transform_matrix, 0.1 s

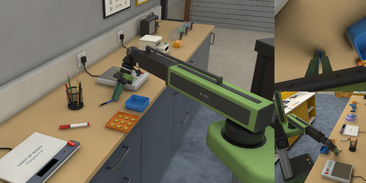R 349 -658 17, 47 17 -86, -35 94 0, 11. Camera 748 723 785, -32 -83 -46, -93 36 0
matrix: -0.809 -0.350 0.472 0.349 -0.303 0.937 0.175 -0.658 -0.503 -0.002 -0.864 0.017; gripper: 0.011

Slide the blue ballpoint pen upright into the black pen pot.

matrix: -0.749 -0.327 0.577 0.349 -0.244 0.945 0.218 -0.658 -0.616 0.022 -0.787 0.036; gripper: 0.000
